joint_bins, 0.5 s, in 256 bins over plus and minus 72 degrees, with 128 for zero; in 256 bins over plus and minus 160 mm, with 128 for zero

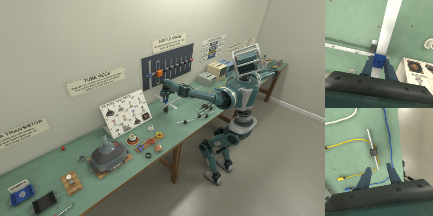R joints 85 108 -97 105 -92 78 -91, 263 -564 100, 1 0 -100, -100 3 -1, 44. L joints 109 48 -122 75 -73 76 21, 544 358 158, 1 0 -100, 1 100 0, 29. Torso joints 353. Base. Camera -446 1325 1113, 58 -55 -60, -68 -74 1

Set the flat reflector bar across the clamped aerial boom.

123 123 119 117 128 114 123 101 120 127 129 116 129 125 117 46 128 128 128 128
